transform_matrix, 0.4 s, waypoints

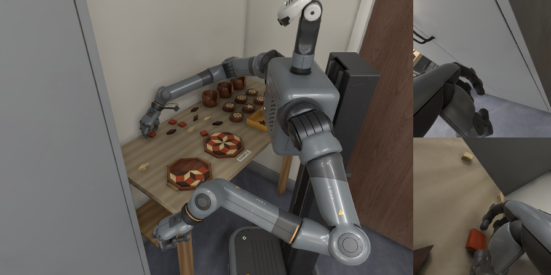R 643 -320 9, 19 -7 -98, 54 84 4, 21, tips 17 20 108, 26 73 109, 6 44 75, -13 41 66. L 446 364 106, 0 1 -100, -98 -18 -1, 13, tips 17 -26 108, 26 -67 109, 6 -44 74, -13 -40 67. Base. Camera 331 872 868, 2 -80 -59, -100 -1 -1
right matrix: -0.817 0.545 0.190 0.643 0.541 0.838 -0.074 -0.320 -0.200 0.043 -0.979 0.009; gripper: 0.021; thumb: 0.017 0.020 0.108; index: 0.026 0.073 0.109; middle: 0.006 0.044 0.075; ring: -0.013 0.041 0.066
left matrix: 0.179 -0.984 0.004 0.446 -0.984 -0.179 0.011 0.364 -0.010 -0.006 -1.000 0.106; gripper: 0.013; thumb: 0.017 -0.026 0.108; index: 0.026 -0.067 0.109; middle: 0.006 -0.044 0.074; ring: -0.013 -0.040 0.067
base: 0.000 0.000 0.000

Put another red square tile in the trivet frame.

right matrix: -0.817 0.544 0.191 0.643 0.541 0.838 -0.074 -0.320 -0.200 0.042 -0.979 0.010; gripper: 0.014; thumb: 0.017 0.025 0.108; index: 0.025 0.068 0.109; middle: 0.006 0.044 0.074; ring: -0.013 0.040 0.066
left index: 0.025 -0.067 0.109; middle: 0.006 -0.044 0.075
